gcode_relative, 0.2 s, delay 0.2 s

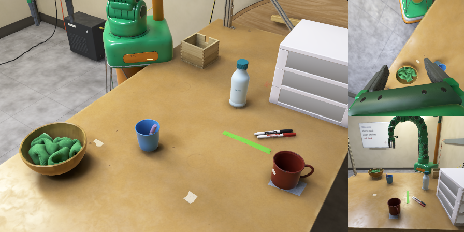R 479 -230 1123, 0 0 -100, 0 100 0, 94. Camera 1558 -22 1568, -77 11 -63, 16 99 -1

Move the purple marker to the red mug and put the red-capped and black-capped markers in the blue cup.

G91 G1 X14.7 Y14.1 Z-7.9 A0.0 B0.0 C0.5 S50.0
